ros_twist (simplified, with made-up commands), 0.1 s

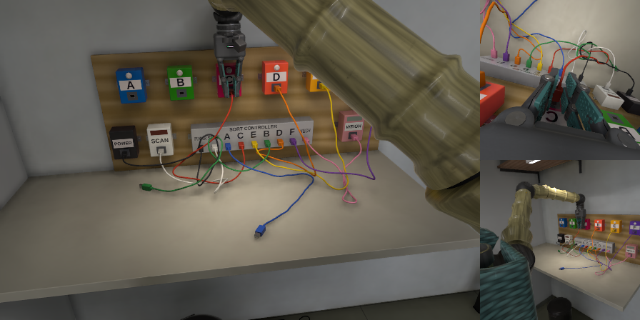R 472 -919 276, 0 1 -100, 98 18 0, 16. Base. Camera 386 39 527, 6 -89 -44, -100 -6 -3

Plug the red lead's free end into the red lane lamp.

twist: {linear: {x: -0.005, y: -0.004, z: 0.000}, angular: {x: 0.00, y: 0.00, z: 0.00}}
gripper: {position: 0.000}
cmd_vel: {linear: {x: 0.000, y: 0.000}, angular: {z: 0.00}}
